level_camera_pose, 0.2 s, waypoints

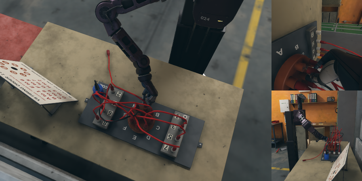R 44 1057 412, -38 64 -68, 89 4 -45, 3, tips 13 29 104, 13 51 105, 5 38 53, -9 36 47, -19 35 43. Base. Camera 1178, 0 91 41, 100 1 0
R511764353462564432589504455003t500500500i500500500m500500500r500500500l500500500 B500500500

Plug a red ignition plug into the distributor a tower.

R511766353462564433589504455000t503529486i506471485r500499501
